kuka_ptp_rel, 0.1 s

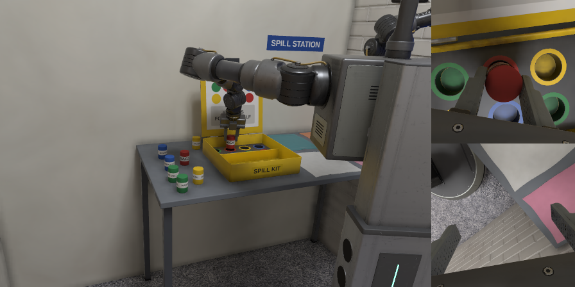R joints 132 17 -109 122 -63 31 111, 410 -109 1102, 0 0 -100, 100 -8 0, 110. L joints 99 56 -116 104 -57 -15 137, 557 411 881, 34 1 -94, 3 -100 0, 39. Torso joints 724. Base. Camera -846 469 1340, 94 1 -33, 2 -100 4

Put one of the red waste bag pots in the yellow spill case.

R: PTP_REL {A1 0.05, A2 -0.02, A3 0.01, A4 -0.06, A5 -0.02, A6 0.09, A7 -0.04}
L: GRIP(36.5)
